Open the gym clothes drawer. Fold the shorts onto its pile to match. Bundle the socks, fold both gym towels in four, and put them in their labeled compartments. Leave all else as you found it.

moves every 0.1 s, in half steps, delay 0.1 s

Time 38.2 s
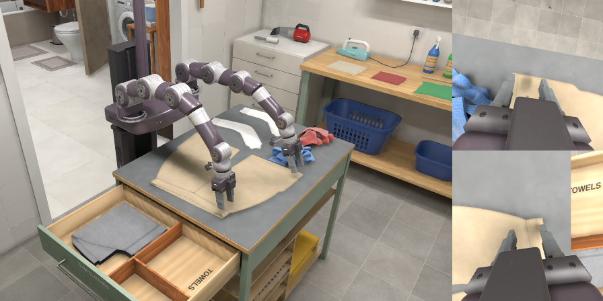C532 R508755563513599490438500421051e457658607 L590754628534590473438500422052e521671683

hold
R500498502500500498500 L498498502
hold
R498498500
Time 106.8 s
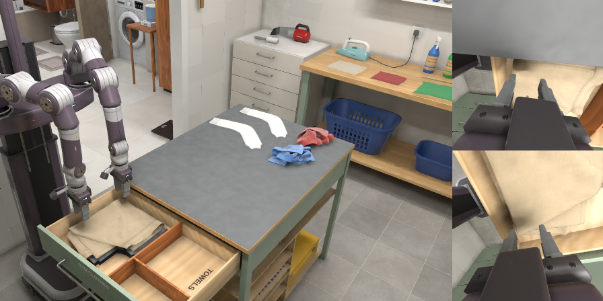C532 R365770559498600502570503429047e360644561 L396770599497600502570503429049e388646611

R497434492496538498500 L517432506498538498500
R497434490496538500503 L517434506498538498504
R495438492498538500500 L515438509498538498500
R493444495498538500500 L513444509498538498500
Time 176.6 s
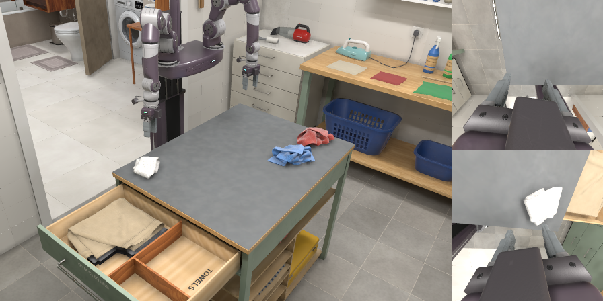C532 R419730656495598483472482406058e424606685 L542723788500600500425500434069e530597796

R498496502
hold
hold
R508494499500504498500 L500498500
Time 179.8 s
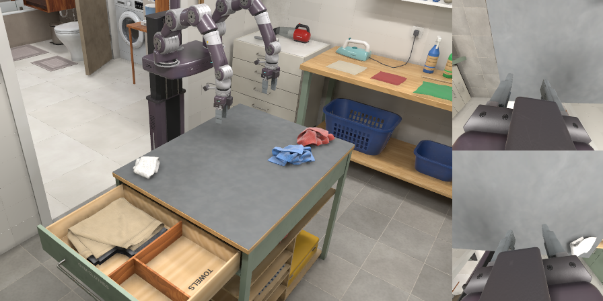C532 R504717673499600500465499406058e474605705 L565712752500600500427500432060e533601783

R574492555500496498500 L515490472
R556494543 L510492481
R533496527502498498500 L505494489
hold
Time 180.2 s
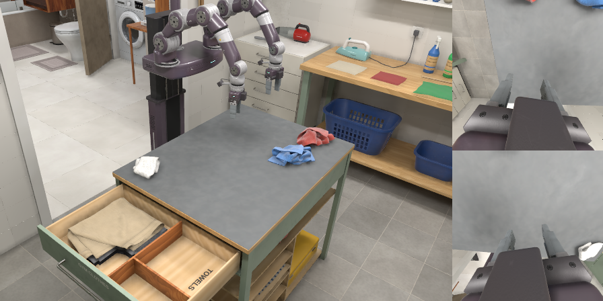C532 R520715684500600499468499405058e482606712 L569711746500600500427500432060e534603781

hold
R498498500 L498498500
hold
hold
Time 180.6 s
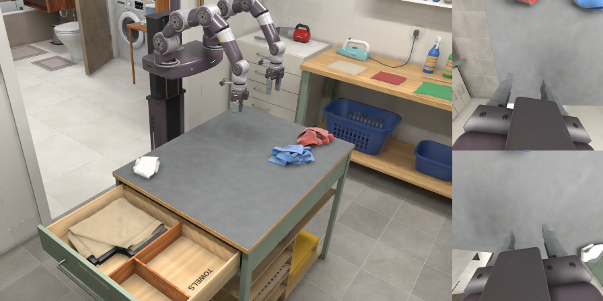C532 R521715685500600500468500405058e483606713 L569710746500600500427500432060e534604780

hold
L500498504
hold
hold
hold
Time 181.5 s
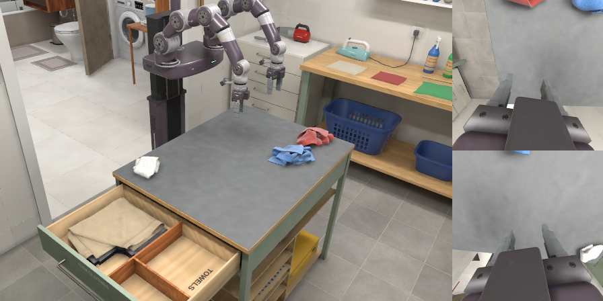C532 R523715684501600500468500405058e484606712 L571710744501600500427500432060e536604779

B547496500
B550496500
B549497500
B543497500
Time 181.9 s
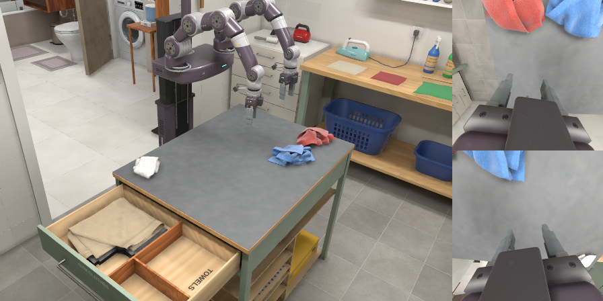C532 R539716669500600500468500405058e498606699 L587711729500600500427500432060e549604766

B532497501
B519498501
hold
hold
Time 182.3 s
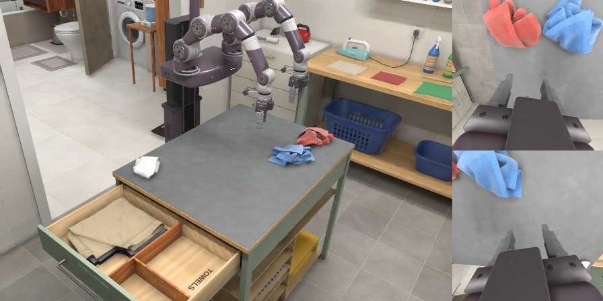C532 R548716661500600500468500405058e508605690 L596711722500600500427500431060e559603757

hold
hold
hold
hold
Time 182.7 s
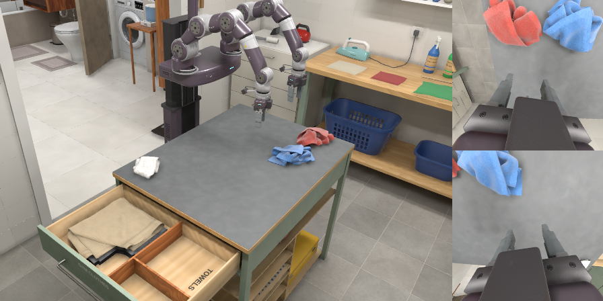C532 R547715662500600500468500405058e508606690 L595710723500600500427500431060e559603757

hold
hold
hold
hold
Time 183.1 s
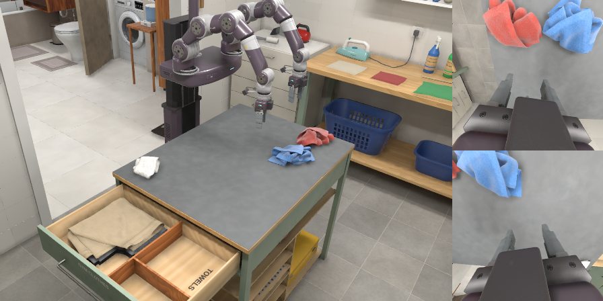C532 R547715662500600500468500405058e508606689 L595710722500600500427500431060e559603757

R506504499500492500500
R512512499500484500500
R518518500500476500500
R520524500500470500497
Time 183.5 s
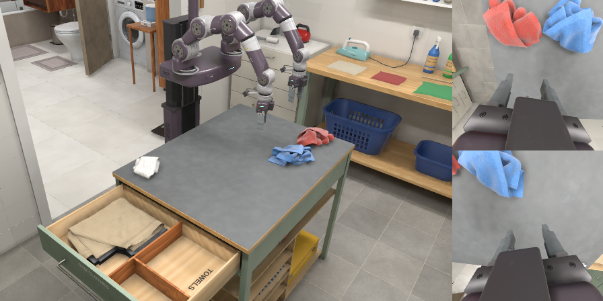C532 R549717662500600500476500403058e509607689 L595710722500600500427500431060e559604757

R522526500500466500500
R522528500500464498500
R522530500500464498500
R520532498500466500496
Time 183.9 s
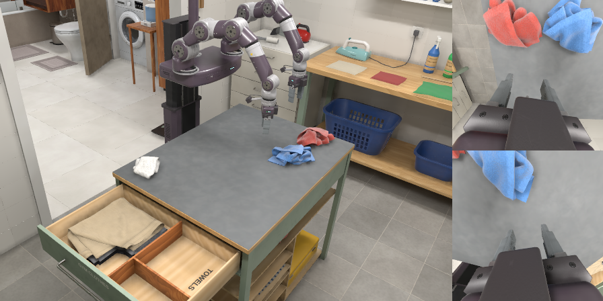C532 R554723661500600500500500400055e513614688 L595710722500600500427500431060e559603757

R520532498500466500500
R520532498500466498500
R518532498500466498500
R516534498498466498496
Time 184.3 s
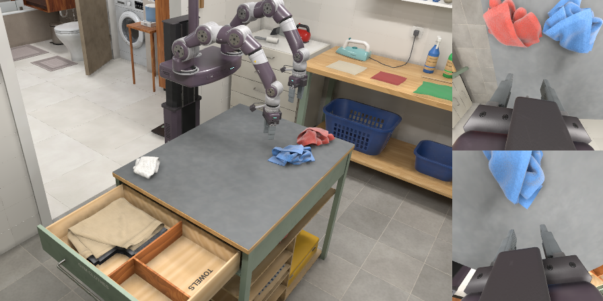C532 R559730661500600501525501403051e517621687 L595710722500600500427500431060e559603757

R514534499498466500500
R514536499500466500500
R514536499500466498500
R514540499500466498497
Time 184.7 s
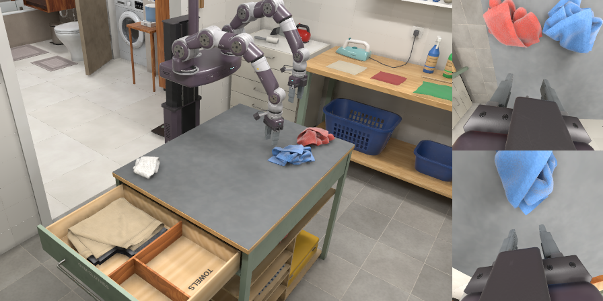C532 R562738660499600500549501413047e520630686 L595710722500600500427500431060e559603757

R512540499500466498500
R512542499500466500500
R512542497500468498500
R510542497500468498500
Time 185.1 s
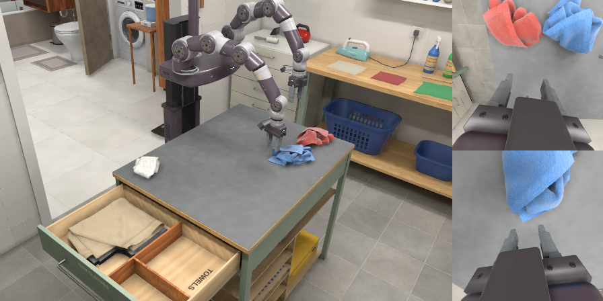C532 R565747660499600500569501427044e522639686 L595710722500600500427500431060e559603757

R506536497500474498500
R504524500498482500497
R500512500498490500500
R498502502
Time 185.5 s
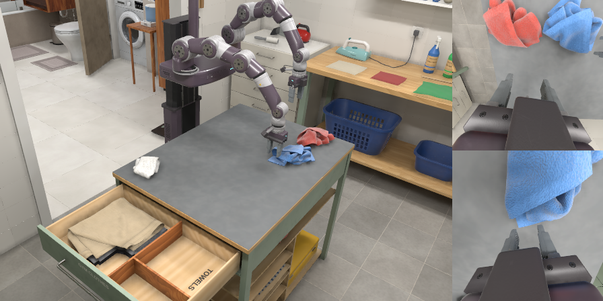C532 R567754659499600500580500440041e523648686 L595710722500600500427500431060e559603757

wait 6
R498498500
hold
hold
hold
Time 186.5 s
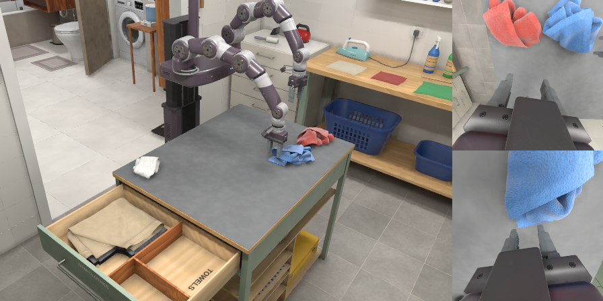C532 R566754659500600500581500441041e523649686 L595710722500600500427500431060e559603757

R496508502
R496518502
R496528502
R498532502
R498530502
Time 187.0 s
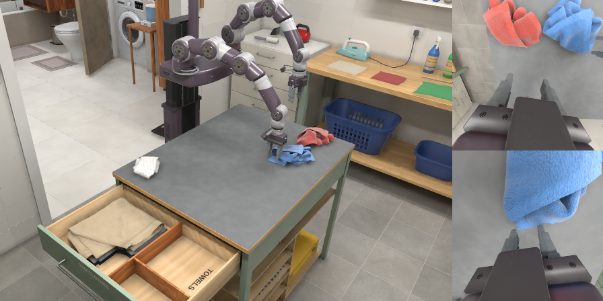C532 R566758659499600500581500441041e523652686 L595710722500600500427500431060e559603757

R498524502
R498518502
R498514502
R498510500
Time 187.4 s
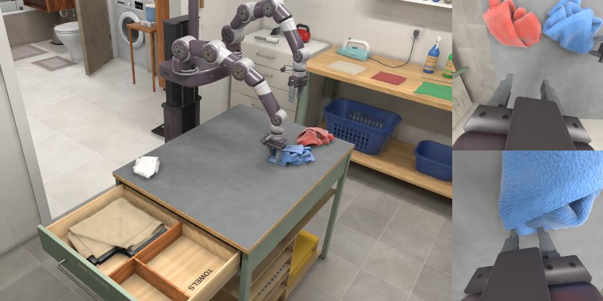C532 R566764659499600500581500441041e523658686 L595710722500600500427500431060e559603757

hold
hold
hold
hold
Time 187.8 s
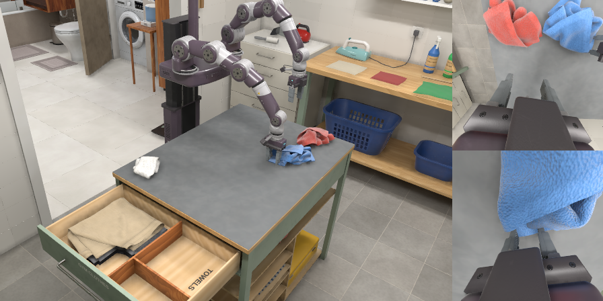C532 R566764659500600500581500441041e523659686 L595710723500600500427500431060e559604757

hold
R496506502500500500493
hold
hold
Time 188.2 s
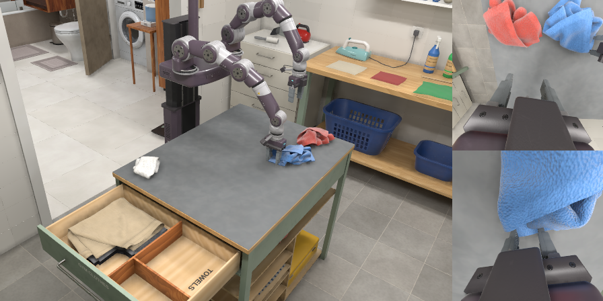C532 R566764659501600500581499441034e523659686 L595710722500600500427500431060e559604757

hold
R496506502500500502493
hold
R494506503500500500493
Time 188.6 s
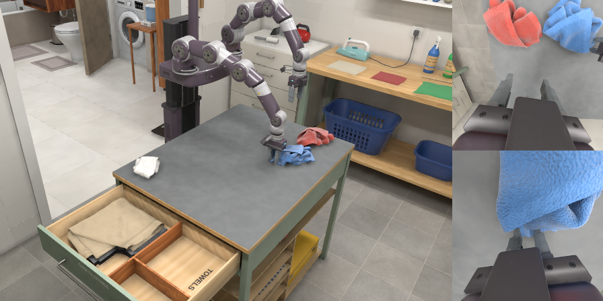C532 R567764659500600500581500441027e523659686 L595710722500600500427500431060e559604757

hold
R494506503500500502492
hold
R494506503502500502493
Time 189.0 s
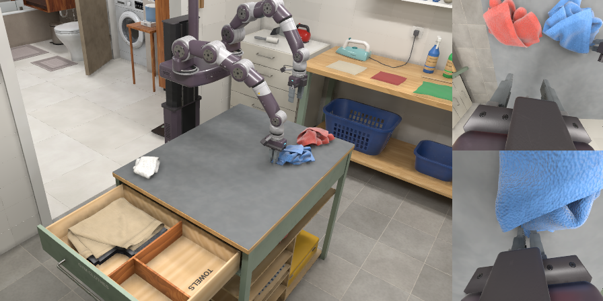C532 R567764659500600499581499441013e523659686 L595710722500600500427500431060e559604757

R494508503502500500493
hold
hold
hold
hold
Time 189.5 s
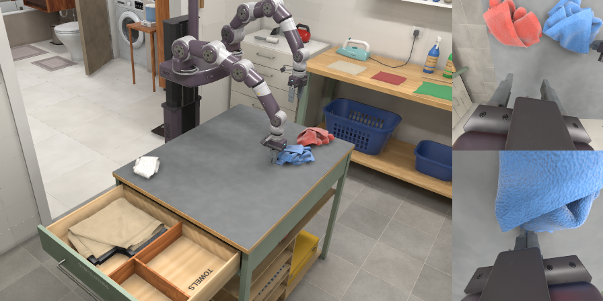C532 R567764659501600500581499441005e523659686 L595710722500600500427500431060e559604757

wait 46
R490504503 L498498502500502500500
R486498501 L500498502498504498500
R482490502 L500498504498506498500
R480480500 L497496506498508498500
R478472502 L495496507498510498500
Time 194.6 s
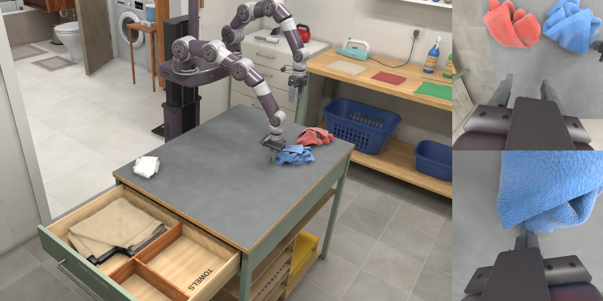C532 R565764659500600500581500441005e523657685 L596710723501600499426500433060e559603757

R478466502 L497498508498510498500
R478462502498500500500 L497498508498512498500
R478460502 L497498508496516496500
R474454506498500498500 L495498509494520497500
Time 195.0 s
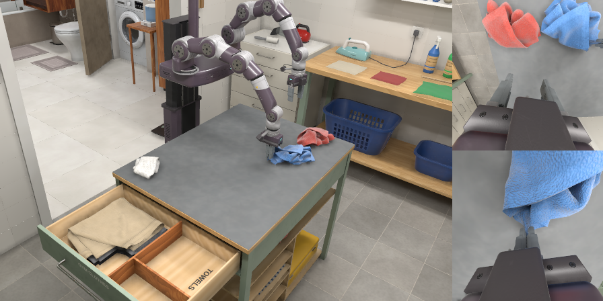C532 R561758659501600500581499441005e522647684 L595710724502600497421500439060e559602759

R473446507497500494500 L493500511492524497500
R469438507495500494500 L491500513492526497500
R467434509495500494500 L491502513492526497500
R465430511496500496500 L489502513492528497500
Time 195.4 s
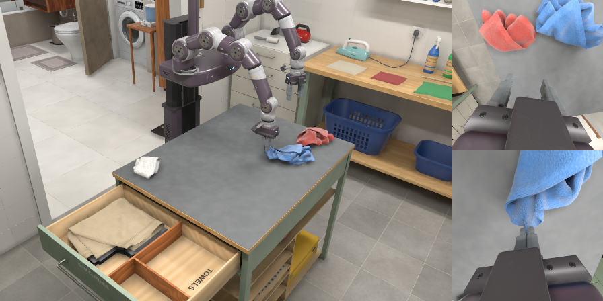C532 R556747660504600497581495441005e519633685 L594710726503600492412499453060e558600761

R465428513498500496500 L489502513492528497500
R467424513498500496500 L489500513492526497500
R467422513497500494500 L485502513494526497500
R469424513495500494500 L485502511492526497500
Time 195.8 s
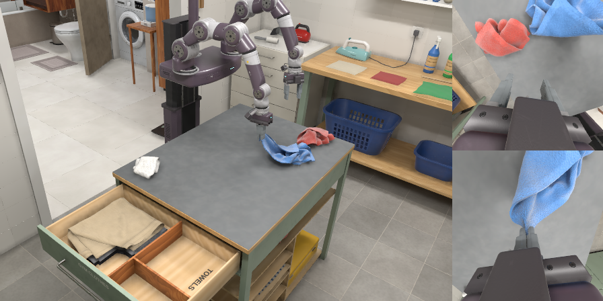C532 R549732662508600494580490441005e512616688 L592711728503599485404499472060e558599764

R471424513496500496500 L485504511492526497500
R475426514496500496500 L485502509490526499500
R479428514495500494500 L483502508490528501500
R481428514495500492500 L483504508488528503500
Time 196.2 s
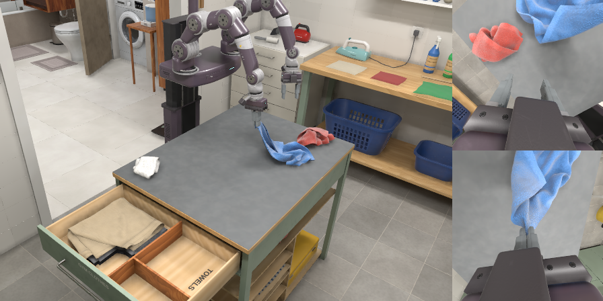C532 R543716665512599491580485442005e504602693 L590712730502598478400500490060e557598767

R479426512495502492500 L483504510488528503500
R479426512495502494500 L481504510488528503500
R481426512495500494500 L479504510488528503500
R481426512495500494500 L481504508488528503500
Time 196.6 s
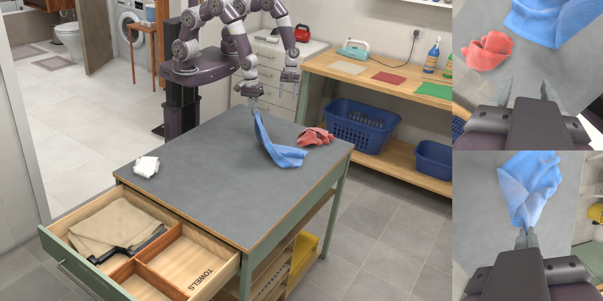C532 R539701667517598487578478442005e494590700 L586713732494595471401497511060e557600771

R481424512495500492500 L481506508488528503500
R483424512495500492500 L481506508488528503500
R483422512495500492500 L479506508488528503500
R483422512495500494500 L476506506488528503500
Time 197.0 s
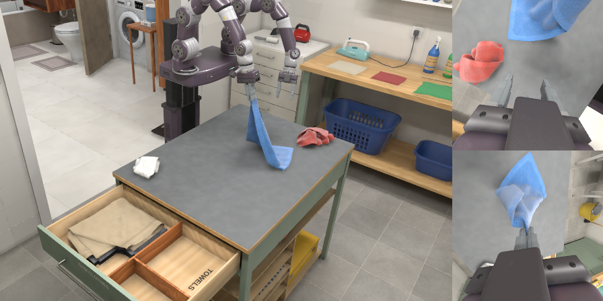C532 R535686670523596483577472443005e482581707 L582714733486592465405497531060e558603774

R485422511495500494500 L477506508490528503500
R485422511495500492500 L477508508488528503500
R487422511495500492500 L477508508488526503500
R489436509495500494500e462480526 L482506506490520501500e502508504
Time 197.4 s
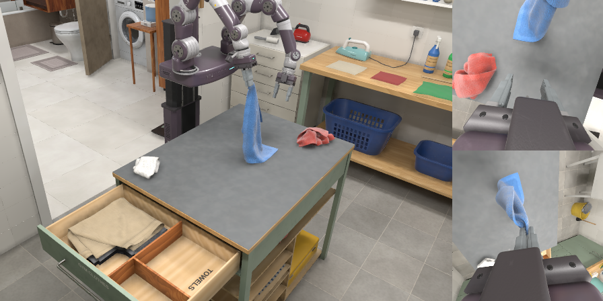C532 R532670672528594480575466444005e470574716 L578716735476589461413498550060e560606775

R492454505 L486502503494514501500
R496476502
hold
L498500500500500500500
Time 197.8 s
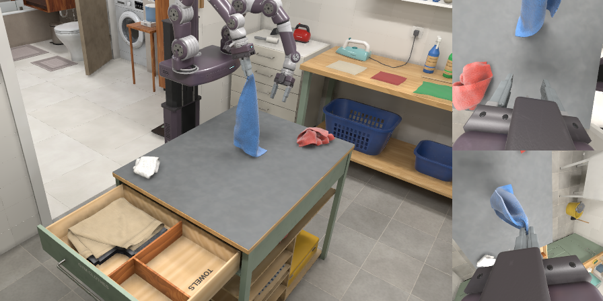C532 R530660674530593478575463445005e464571720 L575717735471587460419500559060e561608776

L498500502
hold
hold
hold
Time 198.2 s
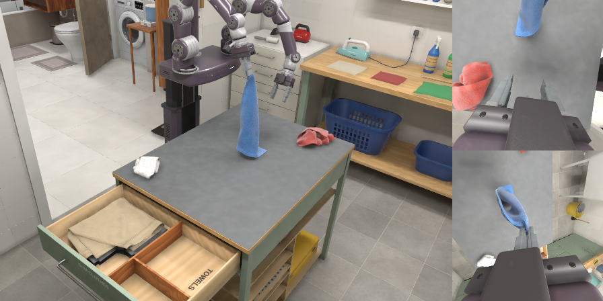C532 R531660673530593478575463445005e464571720 L575717735470587460420500559060e561608776

L498498500
hold
hold
hold
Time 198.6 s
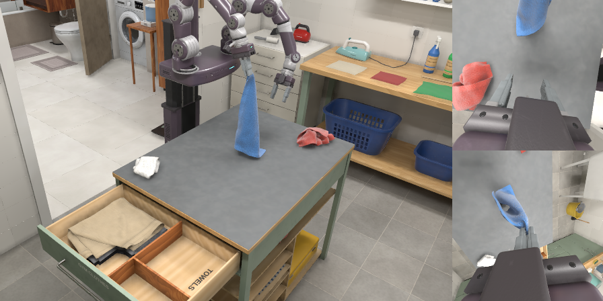C532 R531660673530593478575463445005e464571720 L575717735470587460419500559060e561608776

hold
hold
hold
hold
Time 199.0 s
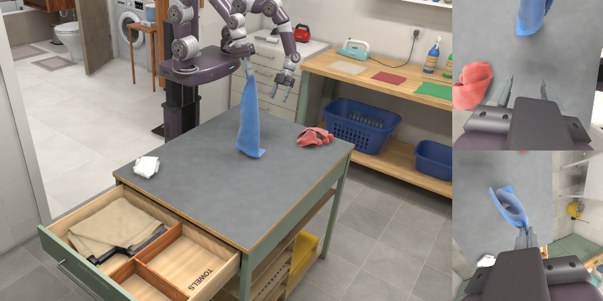C532 R531660673530593478575463445005e464571720 L575717735470587460419500559060e561608776

hold
hold
hold
hold
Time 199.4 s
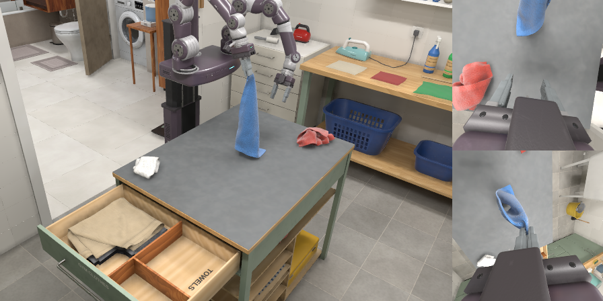C532 R531660673530593478575463445005e464571720 L575717735470587460419500559060e561608776

hold
hold
hold
hold
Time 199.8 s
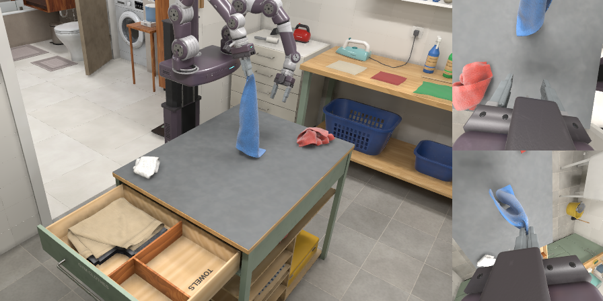C532 R531660673530593478575463445005e464571720 L575717735470587460419500559060e561608776

hold
hold
hold
hold
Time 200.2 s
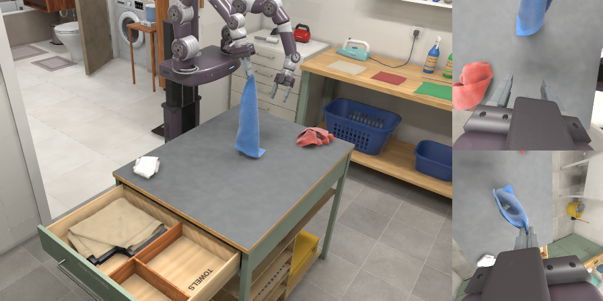C532 R531660673530593478575463445005e464571720 L575717735470587460419500559060e561608776

hold
hold
hold
hold
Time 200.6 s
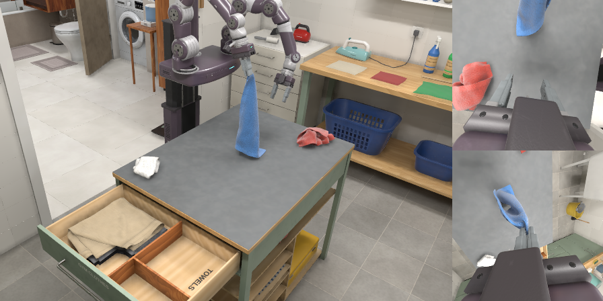C532 R531660673530593478575463445005e464571720 L575717735470587460419500559060e561608776

hold
hold
hold
hold
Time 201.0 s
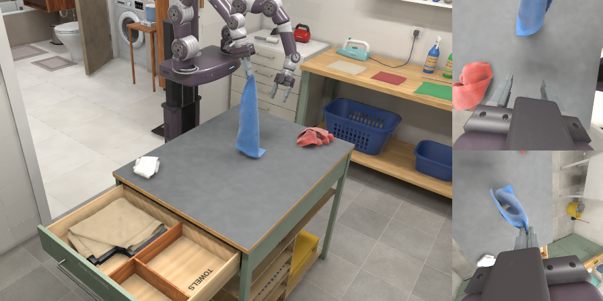C532 R531660673530593478575463445005e464571720 L575717735470587460419500559060e561608776

hold
hold
hold
hold
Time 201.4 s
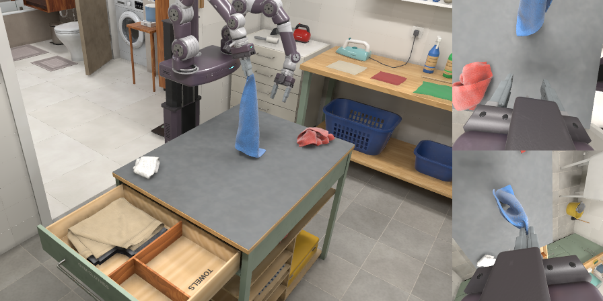C532 R531660673530593478575463445005e464571720 L575717735470587460419500559060e561608776

hold
hold
hold
hold
hold
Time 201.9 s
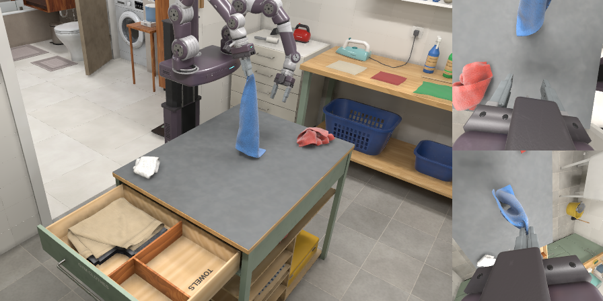C532 R531660673530593478575463445005e464571720 L575717735470587460419500559060e561608776

hold
hold
hold
hold
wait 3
